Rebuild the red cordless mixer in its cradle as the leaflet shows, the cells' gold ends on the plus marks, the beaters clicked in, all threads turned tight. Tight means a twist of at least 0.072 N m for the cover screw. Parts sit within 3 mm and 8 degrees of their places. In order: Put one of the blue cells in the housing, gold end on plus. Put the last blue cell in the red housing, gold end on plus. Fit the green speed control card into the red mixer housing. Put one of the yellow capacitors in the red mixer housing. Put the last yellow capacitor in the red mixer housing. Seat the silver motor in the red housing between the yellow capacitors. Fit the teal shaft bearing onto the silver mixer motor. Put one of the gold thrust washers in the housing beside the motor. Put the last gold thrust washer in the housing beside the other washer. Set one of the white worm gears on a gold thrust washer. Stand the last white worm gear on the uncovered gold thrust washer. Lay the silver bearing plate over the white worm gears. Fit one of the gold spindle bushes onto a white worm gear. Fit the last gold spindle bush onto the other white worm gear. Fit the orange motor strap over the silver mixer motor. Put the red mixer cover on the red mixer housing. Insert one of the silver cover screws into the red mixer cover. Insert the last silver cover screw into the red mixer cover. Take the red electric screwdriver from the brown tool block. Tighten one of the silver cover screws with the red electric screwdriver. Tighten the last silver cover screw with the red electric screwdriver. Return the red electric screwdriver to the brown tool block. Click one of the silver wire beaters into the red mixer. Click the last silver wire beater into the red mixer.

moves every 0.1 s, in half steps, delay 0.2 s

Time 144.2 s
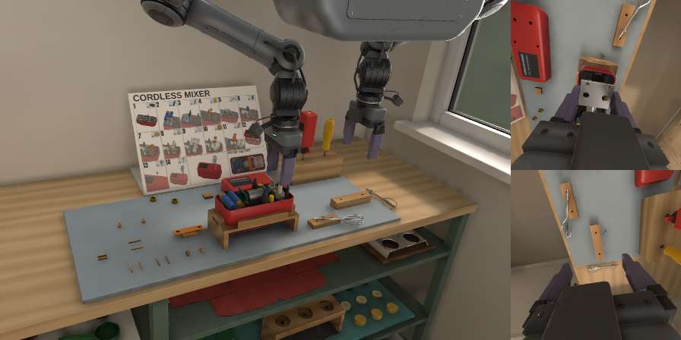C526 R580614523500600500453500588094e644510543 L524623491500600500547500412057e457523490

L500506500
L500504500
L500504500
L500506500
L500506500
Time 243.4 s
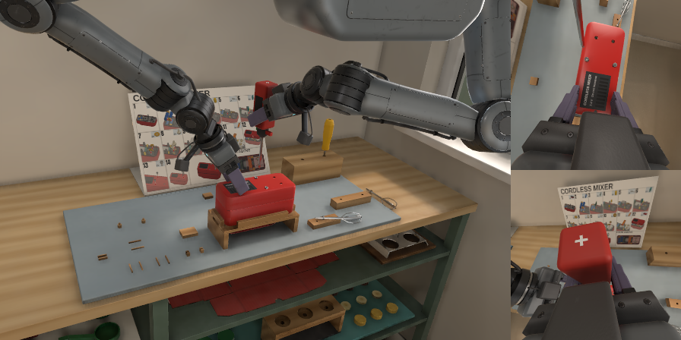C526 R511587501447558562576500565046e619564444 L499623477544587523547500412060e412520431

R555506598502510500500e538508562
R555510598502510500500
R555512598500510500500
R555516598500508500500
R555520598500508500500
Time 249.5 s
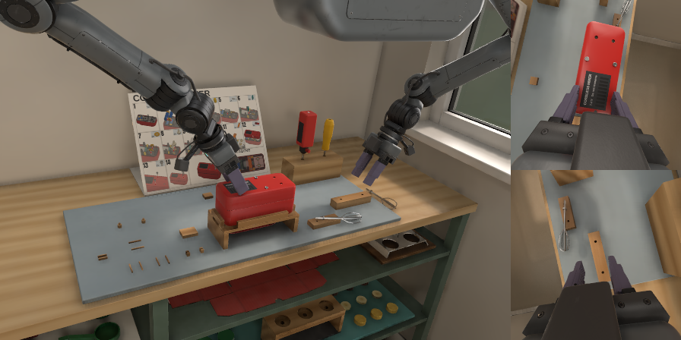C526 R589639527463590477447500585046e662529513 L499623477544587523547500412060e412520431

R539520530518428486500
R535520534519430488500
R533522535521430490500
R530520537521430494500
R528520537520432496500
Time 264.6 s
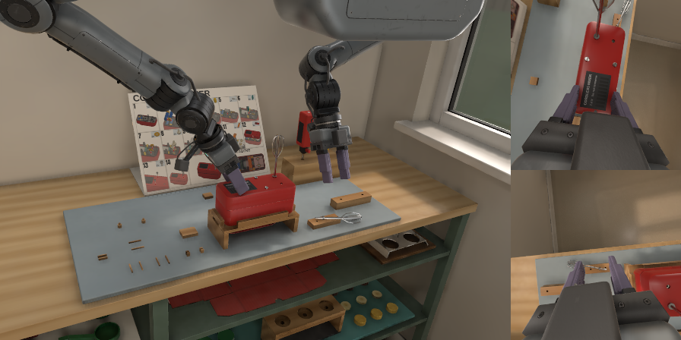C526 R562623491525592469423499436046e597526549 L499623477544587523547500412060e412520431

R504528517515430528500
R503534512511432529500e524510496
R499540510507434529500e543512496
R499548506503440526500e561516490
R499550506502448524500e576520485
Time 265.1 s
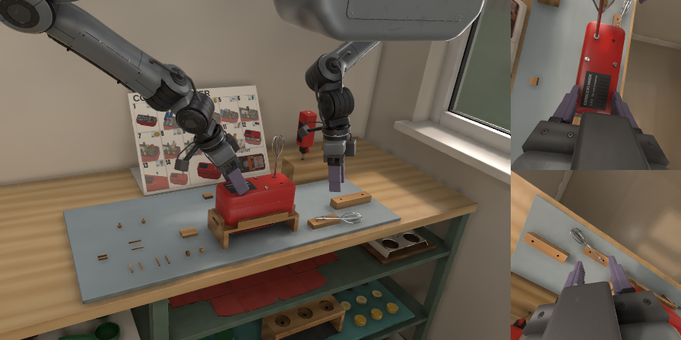C526 R563630495511599497480499402046e598527548 L499623477544587523547500412060e412520431

R500548502500462518500e570524481
R500542502499474512500e552520483
R498530502497484508500e536514485
R498520502497490506500e523510490
R500510500500496504500
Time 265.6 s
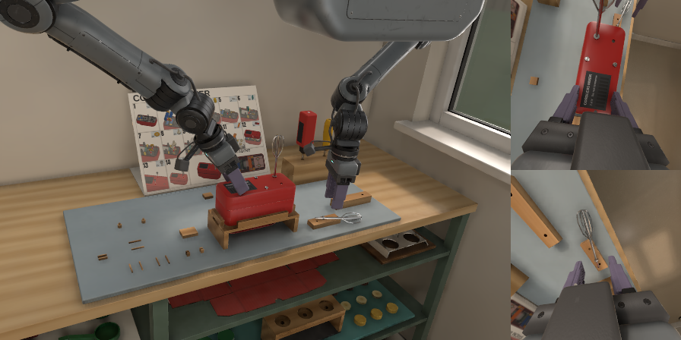C526 R562643496495600499519500402046e613533543 L499623477544587523547500412060e412520431

hold
hold
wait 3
R500502502500500500478
R500506502
R502510500
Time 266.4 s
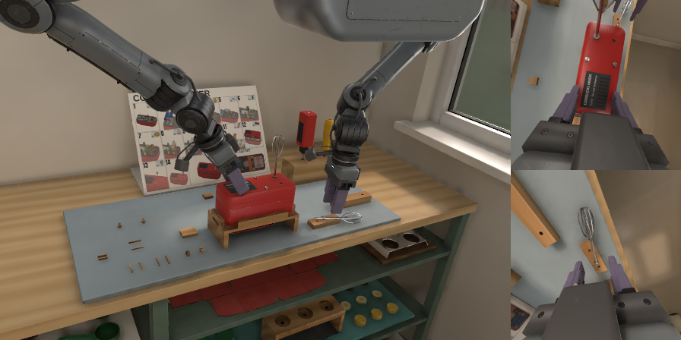C526 R562645496493600498522500402046e614533543 L499623477544587523547500412060e412520431

R502512500
R502514502
R502516502
R502516502
R502516500
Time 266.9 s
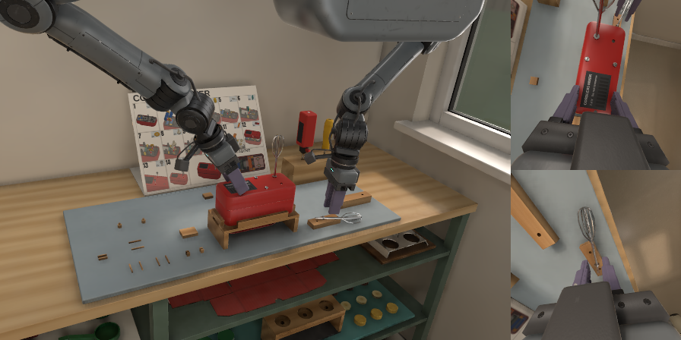C526 R562648496493600498522500402024e614535542 L499623477544587524547500412060e412520431

R502516500
R502516500
R500514500
R502512500
R502510500
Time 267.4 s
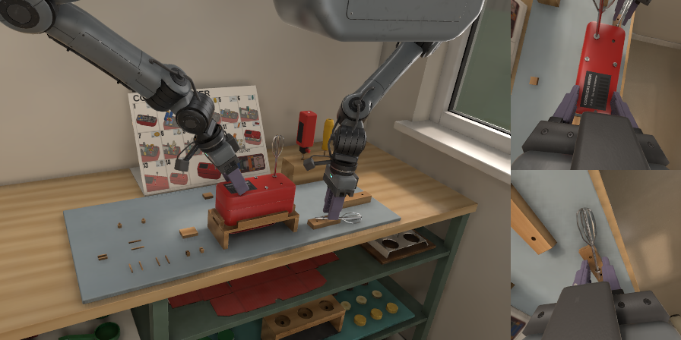C526 R562652496493600498522500402024e613537541 L499623477544587524547500412060e412520431

R502508500
R500504500500500500476
hold
hold
R502502500
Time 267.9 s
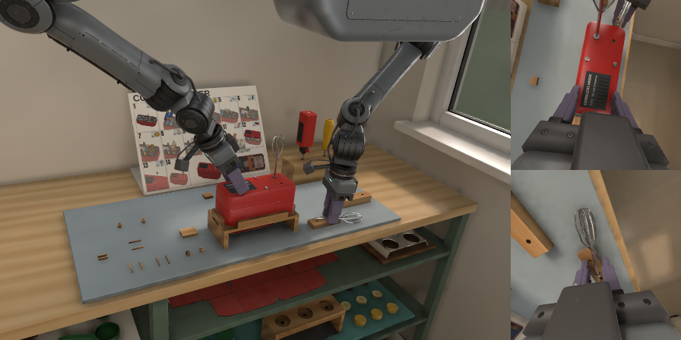C526 R562654496493600498522500402024e612537540 L499623477544587523547500412060e412520431

hold
hold
hold
hold
R500500502
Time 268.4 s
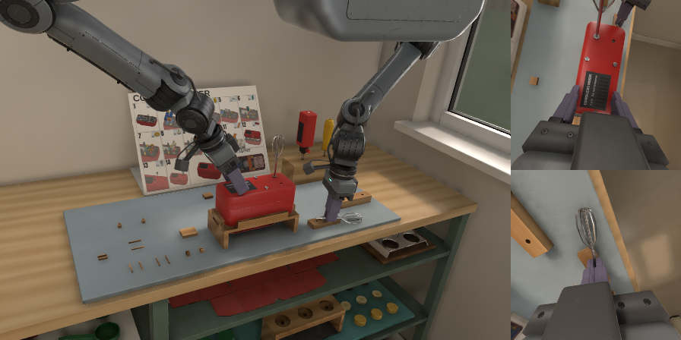C526 R562654496493600498522500402003e612538540 L499623477544587523547500412060e412520431

R502488502
R502474502500504498500
R502466500501520490500
R500464500502538482500
R500462496500552476500
R500462496499562470500
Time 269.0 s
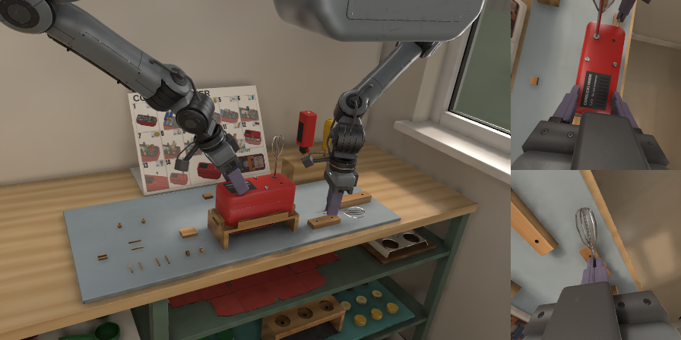C526 R562648496500600499507499400003e612537540 L499623477544587523547500412060e412520431

R499464494495568467500e451520489
R497466492489570467500e439496506
R495468489485572468500e437470524
R493470487483572470500e453462527
R489470485478572474500e480466524
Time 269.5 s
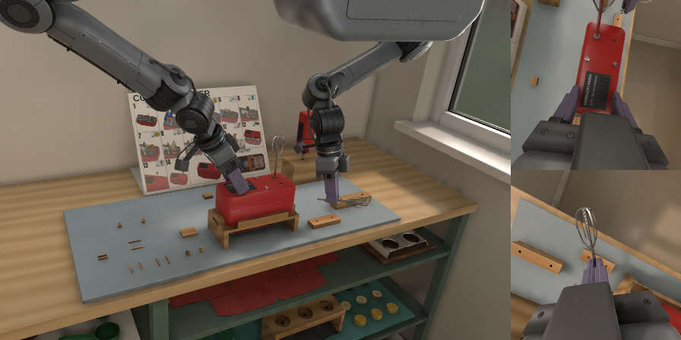C526 R562638494523596484446499416003e600538541 L499623477544587523547500412060e412520431

R485472484474572477500e513480515
R483472484472572481500
R481474484469572487500
R479474486467572493500
R477474488466572495500
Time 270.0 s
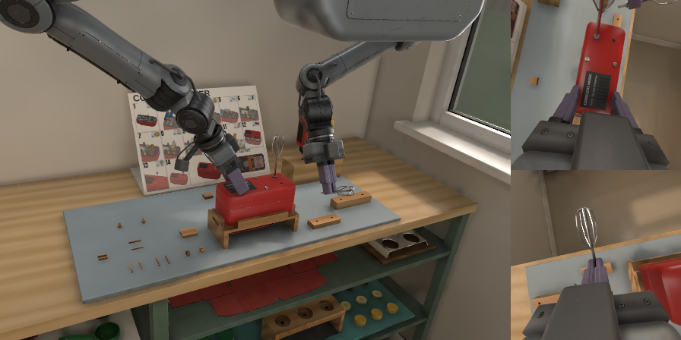C526 R557630490517583446405500469003e605534544 L499623477544587524547500412060e412520431

R473474487468570499500
R471476489467572505500
R471476491467572511500
R471476493469572513500
R468476497472572517500
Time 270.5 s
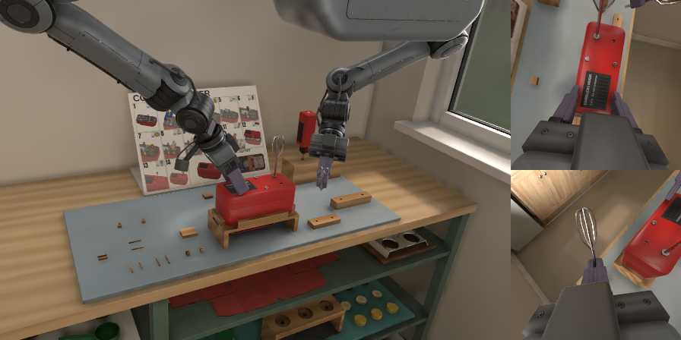C526 R550623487471561426407500536003e630536535 L499623477544587523547500412060e412520431

R468476499476572522500
R468476503477574526500
R467474505481574528500
R469474505485574531500
R471476507489574531500
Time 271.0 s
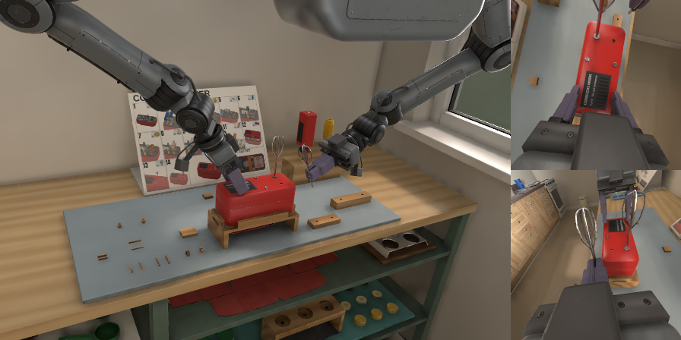C526 R540617487418534453450500587003e653539516 L499623477544587523547500412060e412520431

R473476507495572532500
R475476508499568530500
R480480504501560526500
R480482502502550522500
R474484497503534514500
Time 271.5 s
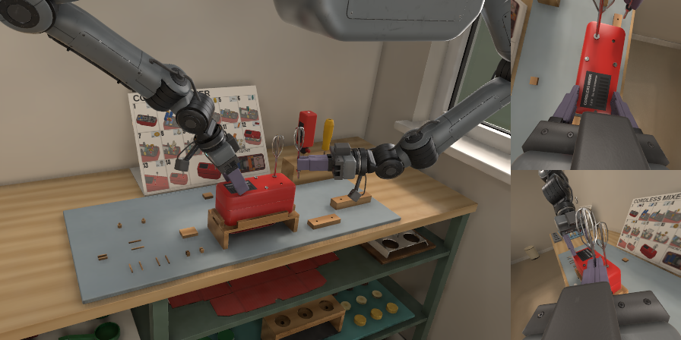C526 R533610489401506511511500599003e656549488 L499623477544587524547500412060e412520431

R467488491503520506500
R467498489
R471508487500502500500
R485514492
R496516498
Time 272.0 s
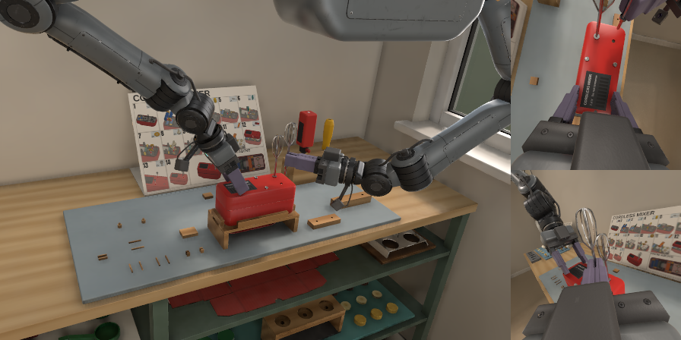C526 R526609487404498528528500596003e649556476 L499623477544587524547500412060e412520431

R500510500
R500504500
hold
hold
hold
hold
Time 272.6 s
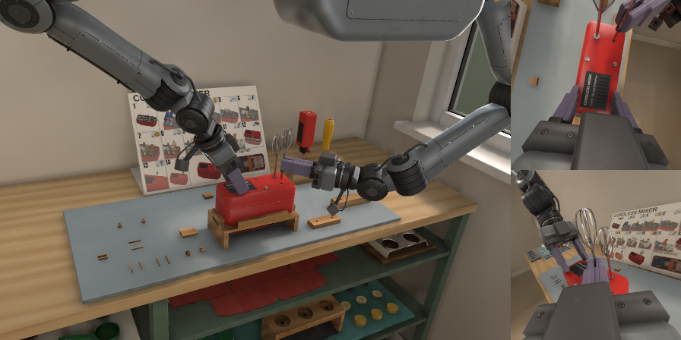C526 R525611487404499528528500596003e648557475 L499623477544587524547500412060e412520431

hold
R502504500
R502508500
R502508500498500498500
R502508500
R502508500
R500506500
R500504500
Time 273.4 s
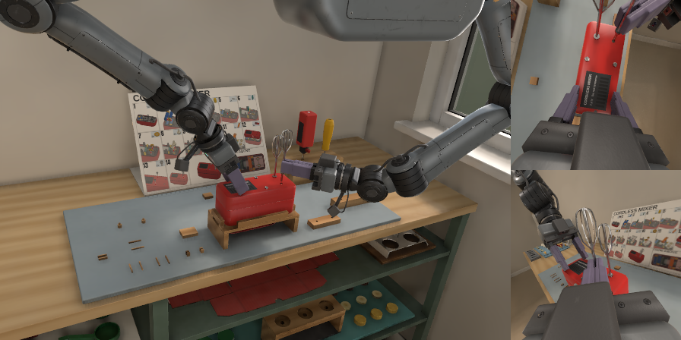C526 R525613487404500528528500596003e647557475 L499623477544587524547500412060e412520431

R500504500
R502506500
R502506500
R500506500
R500506500
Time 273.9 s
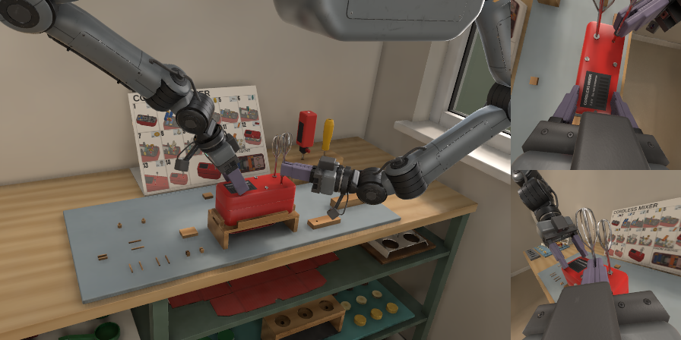C526 R525614487404500528528500596003e646558475 L499623477544587524547500412060e412520431

hold
hold
hold
R502504500
R502510500
R500512500
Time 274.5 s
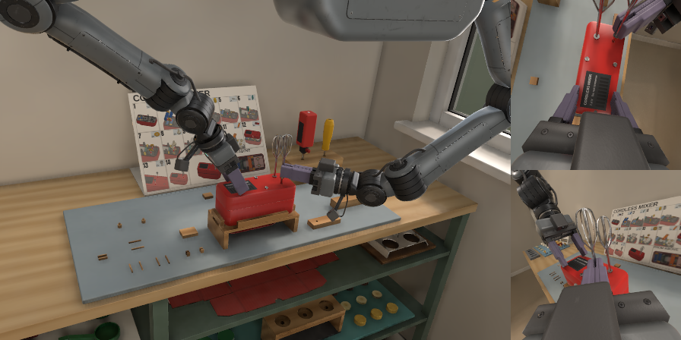C526 R525615487404500528528500596003e646558474 L499623477544587524547500412060e412520431

R500512502
R502510500
R502510500
R500510500
R500508500
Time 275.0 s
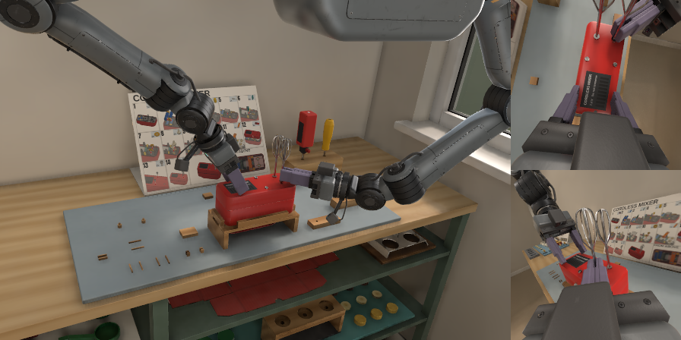C526 R525618487404500528528500596003e644559474 L499623477544587523547500412060e412520431

R502510500
R502514500
R502516500
R500518500
R500518500
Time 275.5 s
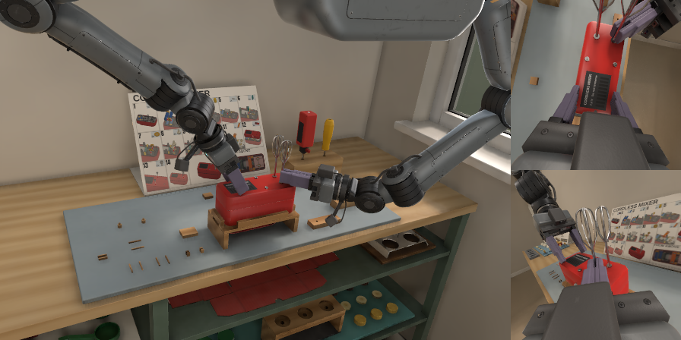C526 R525619487404498528528500596004e643560473 L499623477544587523547500412060e412520431

hold
hold
R502512500
R502508500
R502502500
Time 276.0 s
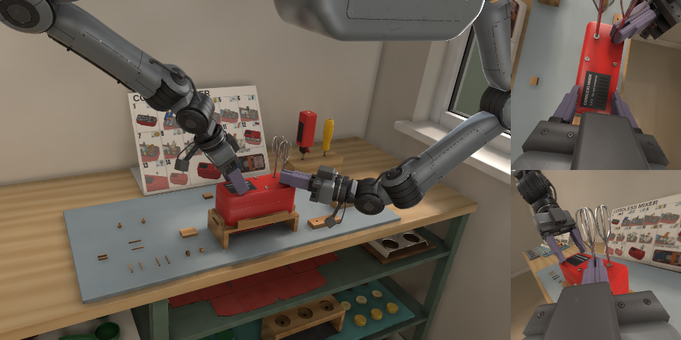C526 R525619487404497528528500596003e642560473 L499623477544587523547500412060e412520431

R502498500
hold
R502496500
hold
hold
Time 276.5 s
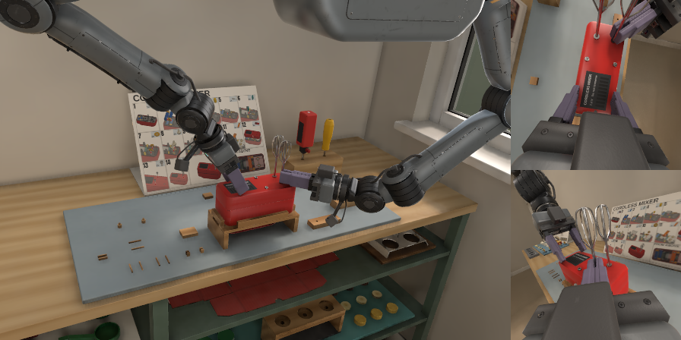C526 R525619487404500528528500596003e643560473 L499623477544587523547500412060e412520431

R502498500
R502500500
hold
R502500500500500500513
hold
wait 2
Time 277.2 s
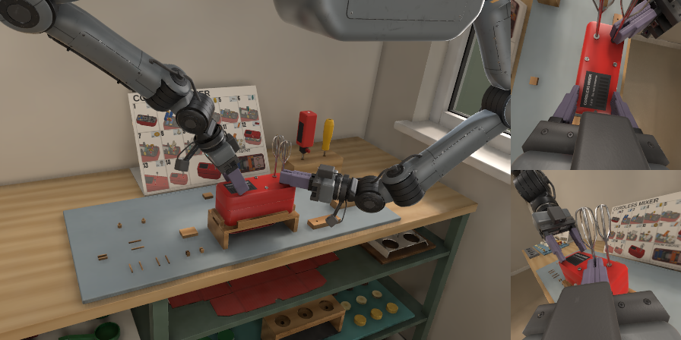C526 R525619487404499528528500596003e643560473 L499623477544587524547500412060e412520431

hold
hold
L502502502
R515500495 L502490500
R531498491500500500540 L498474500
R550488487500500500540 L483454490
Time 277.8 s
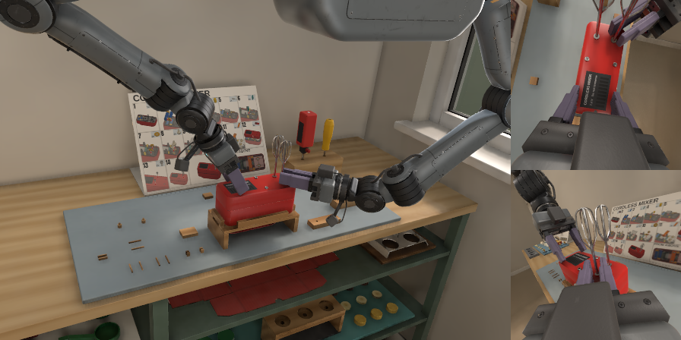C526 R526619486404500528528500596016e644559473 L499622477544587524547500412060e412519431

R564476482500500500540e548466505 L466440483e478448458
R573468477500500500540e556458506 L456438478
R572466479500502500529e554456503 L454446475
R560470482 L458460476
R548476485 L464472480
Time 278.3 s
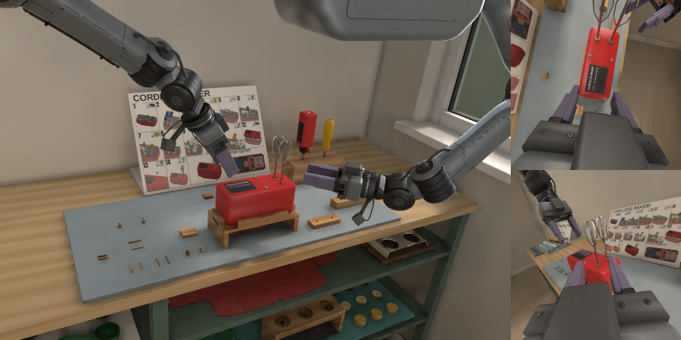C526 R543613481404500528528500596057e657550474 L490607473544587524547500412060e407507418

R531486491 L475484487
R519496494 L485494492
R508500499 L492500497
hold
hold
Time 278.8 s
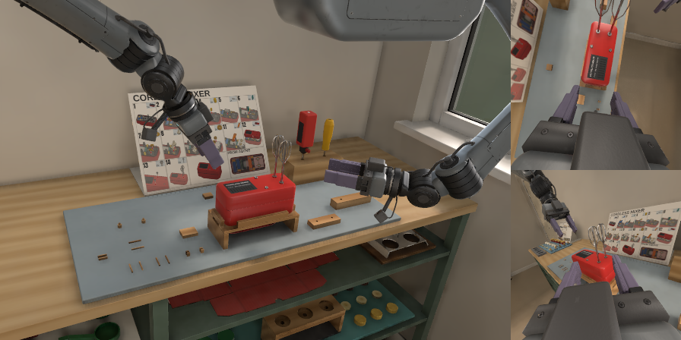C526 R551609479404500529529500596060e662545474 L484603469544587524547500412060e407501410

hold
hold
hold
hold
hold
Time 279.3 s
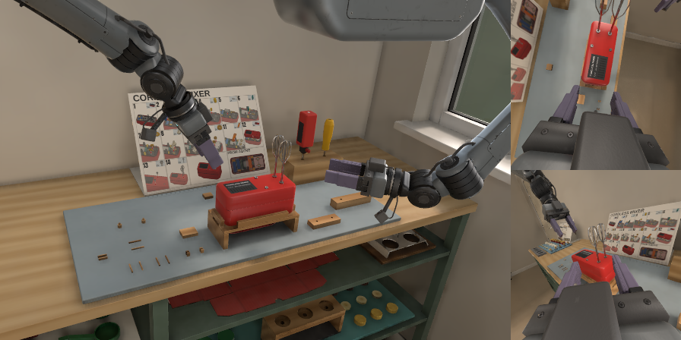C526 R551609479404500529529500596060e662545474 L484603469544587524547500412060e407501410

hold
hold
hold
hold
hold
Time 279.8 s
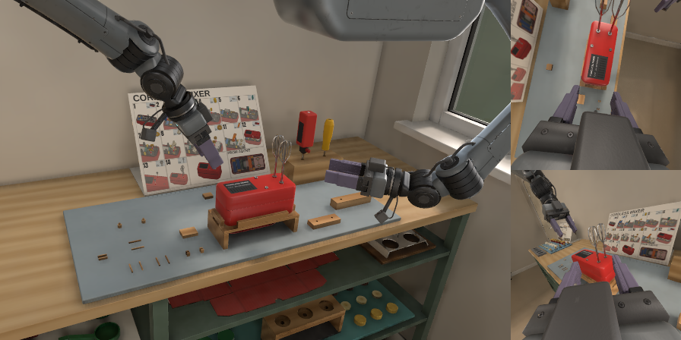C526 R551609479404500529529500596060e662545474 L484603469544587524547500412060e407501410

done
